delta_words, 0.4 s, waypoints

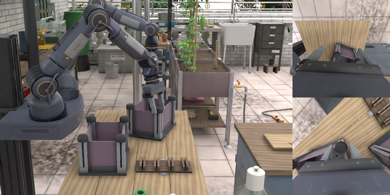R 56 523 1534, 21 97 -15, -59 0 -81, 54. L 29 426 1857, 0 100 0, 99 0 -11, 110. Base. Camera 673, 0 29 96, 100 0 0

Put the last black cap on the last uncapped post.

R left 13 up 51 near 11 tipaway 0 open 40 L right 0 tipaway 0 B501500500
